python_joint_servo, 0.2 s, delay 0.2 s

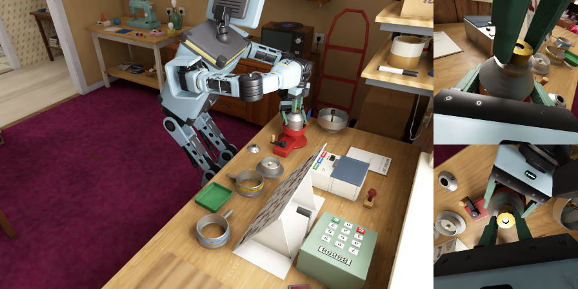R joints 126 16 -93 86 97 -90 -91, 531 -40 951, 0 0 -100, 33 94 0, 33. L joints 98 33 -94 109 11 -21 63, 536 -48 882, 49 -81 -33, -85 -52 1, 85. Torso joints 385. Base. Camera 790 -1384 1687, -38 72 -58, 90 44 -3
right.servo_j([2.196, 0.282, -1.615, 1.495, 1.687, -1.573, -1.595])
right.gripper.move(0.033)
left.servo_j([1.706, 0.579, -1.642, 1.895, 0.184, -0.371, 1.100])
left.gripper.move(0.085)
torso.move(0.385)
base.move(0.000, 0.000, 0.000)

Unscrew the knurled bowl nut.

right.servo_j([2.173, 0.277, -1.583, 1.485, 1.665, -1.605, -2.448])
right.gripper.move(0.020)
left.servo_j([1.708, 0.576, -1.649, 1.890, 0.189, -0.371, 1.099])
left.gripper.move(0.070)
torso.move(0.384)
